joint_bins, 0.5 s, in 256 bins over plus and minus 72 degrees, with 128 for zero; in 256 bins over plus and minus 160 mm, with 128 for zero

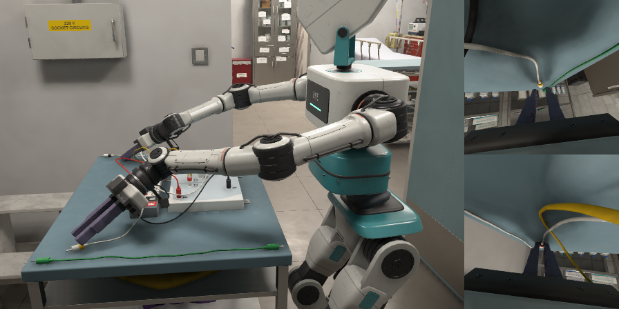R joints 78 33 -91 66 -153 61 84, 757 -351 19, 73 -40 -56, 48 88 0, 13. L joints 80 20 -93 57 -153 62 84, 787 266 36, 76 38 -53, -44 90 0, 23. Torso joints 332. Base. Camera 530 1158 523, -11 -94 -32, -99 12 -2

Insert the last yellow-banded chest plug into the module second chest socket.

128 128 128 128 128 128 128 0 129 127 120 126 131 123 133 0 128 128 128 128
